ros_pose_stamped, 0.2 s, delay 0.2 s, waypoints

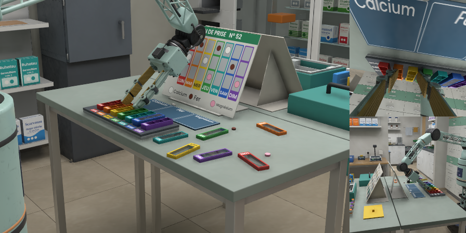R 714 370 50, -76 1 -65, 0 -100 -2, 64. Base. Camera -242 -1112 546, 58 76 -30, 79 -61 -1
pose: {position: {x: 0.7143, y: 0.3699, z: 0.0495}, orientation: {x: -0.908, y: -0.004, z: 0.419, w: 0.007}}
gripper: {position: 0.0635}
base: {forward: 0.0000, left: 0.0000, turn_left: 0.000}

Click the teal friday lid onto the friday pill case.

pose: {position: {x: 0.7142, y: 0.3724, z: 0.0484}, orientation: {x: -0.910, y: -0.002, z: 0.414, w: 0.002}}
base: {forward: -0.0001, left: -0.0006, turn_left: 0.000}
